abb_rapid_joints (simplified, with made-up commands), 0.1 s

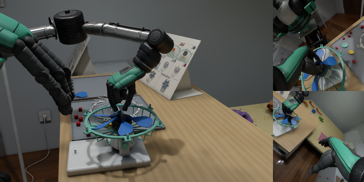R joints 106 79 -51 126 -80 89 -154, 420 -239 322, 0 0 -100, 91 42 0, 96, tips 15 -12 123, 21 106 124, 4 106 125, -13 107 122, -28 104 102. L joints 115 27 -106 65 133 -112 -127, 514 161 145, -4 3 -100, 98 21 -4, 4, tips 16 -33 124, 16 -60 126, 7 -45 65, -10 -42 58, -22 -41 53. Torso joints 160. Base. Camera 574 -510 442, -2 94 -34, 100 2 -1
T_ROB_R: MoveAbsJ [105.9,78.8,-50.8,125.8,-80.2,89.3,-154.4], v10, fine, tool0;
T_ROB_R: g_MoveTo 96.0;
T_ROB_R: Set_thumb [15.0,-12.1,123.1];
T_ROB_R: Set_index [21.1,105.7,124.2];
T_ROB_R: Set_middle [4.0,106.3,125.3];
T_ROB_R: Set_ring [-12.5,106.7,121.6];
T_ROB_R: Set_little [-28.1,104.4,102.2];
T_ROB_L: MoveAbsJ [115.4,27.4,-105.9,65.4,132.7,-112.3,-126.7], v10, fine, tool0;
T_ROB_L: g_MoveTo 4.3;
T_ROB_L: Set_thumb [16.3,-33.0,123.9];
T_ROB_L: Set_index [16.2,-60.0,125.8];
T_ROB_L: Set_middle [6.8,-44.7,65.5];
T_ROB_L: Set_ring [-10.0,-41.8,57.8];
T_ROB_L: Set_little [-21.7,-41.0,52.5];
Set_torso [160.4];
Set_base [0.0,0.0,0.0];

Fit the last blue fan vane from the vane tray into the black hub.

T_ROB_R: MoveAbsJ [106.0,78.7,-50.8,125.9,-80.3,89.5,-154.2], v10, fine, tool0;
T_ROB_R: Set_thumb [14.9,-12.0,123.1];
T_ROB_R: Set_index [21.1,105.6,124.3];
T_ROB_R: Set_ring [-12.6,106.7,121.6];
T_ROB_L: MoveAbsJ [117.7,33.3,-104.6,70.3,135.1,-111.7,-119.9], v300, fine, tool0;
T_ROB_L: g_MoveTo 5.2;
T_ROB_L: Set_thumb [15.3,-32.0,124.9];
T_ROB_L: Set_index [15.2,-62.0,125.8];
T_ROB_L: Set_middle [6.8,-42.7,69.5];
T_ROB_L: Set_ring [-10.0,-41.8,59.8];
T_ROB_L: Set_little [-20.7,-39.0,55.5];
Set_base [-0.1,-0.1,0.0];
